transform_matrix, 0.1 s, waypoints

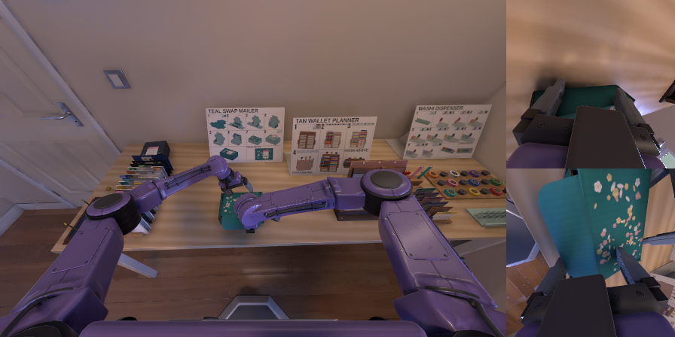R 443 11 73, 35 1 -94, 94 3 35, 94. L 582 57 43, 1 -41 -91, 2 -91 41, 94. Base. Head 0 48. Camera 129 0 713, 67 0 -74, 0 -100 0
right matrix: -0.027 0.937 0.347 0.443 1.000 0.026 0.007 0.011 -0.002 0.347 -0.938 0.073; gripper: 0.094
left matrix: 1.000 0.021 0.012 0.582 0.024 -0.913 -0.407 0.057 0.002 0.407 -0.914 0.043; gripper: 0.094
base: 0.000 0.000 0.000
head: 0.000 0.836

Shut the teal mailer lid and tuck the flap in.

right matrix: -0.026 0.910 0.414 0.447 1.000 0.023 0.012 0.011 0.002 0.414 -0.910 0.073
left matrix: 1.000 0.026 0.011 0.581 0.028 -0.913 -0.408 0.056 0.000 0.408 -0.913 0.043
head: -0.001 0.835
